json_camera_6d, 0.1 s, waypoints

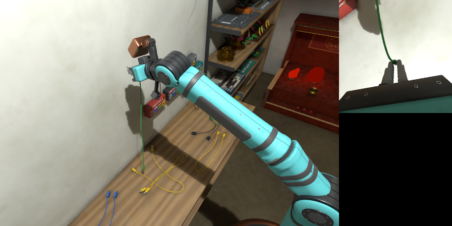R -137 -159 755, -66 -15 74, -72 41 -56, 11. Camera 1037, -6 -73 -68
{"arm": {"position": [-0.137, -0.159, 0.755], "rotation": [0.218, 0.901, 0.375, -0.718, 0.408, -0.564], "gripper": 0.011}}

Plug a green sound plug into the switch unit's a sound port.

{"arm": {"position": [-0.101, -0.173, 0.759], "rotation": [0.215, 0.899, 0.382, -0.713, 0.412, -0.567], "gripper": 0.000}}
